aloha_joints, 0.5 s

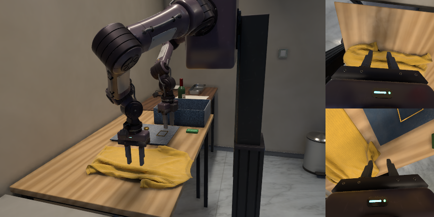R joints 75 32 -120 119 -61 -30 13, 271 -113 913, 0 0 -100, -36 -93 0, 40. L joints 58 63 -104 116 -56 -30 45, 295 247 892, 0 0 -100, 100 -1 0, 41. Torso joints 900. Base. Camera -80 1010 1333, 31 -91 -27, -95 -31 -4
[1.019, 1.102, -1.816, 2.025, -0.969, -0.531, 0.783, 0.37, 1.300, 0.565, -2.103, 2.070, -1.058, -0.515, 0.233, 0.37, 0.900, 0.000, 0.000, 0.000]

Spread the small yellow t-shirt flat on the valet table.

[0.952, 1.062, -1.861, 1.958, -0.848, -0.566, 0.720, 0.37, 1.248, 0.469, -2.188, 1.934, -0.927, -0.527, -0.122, 0.37, 0.900, 0.000, 0.000, 0.000]
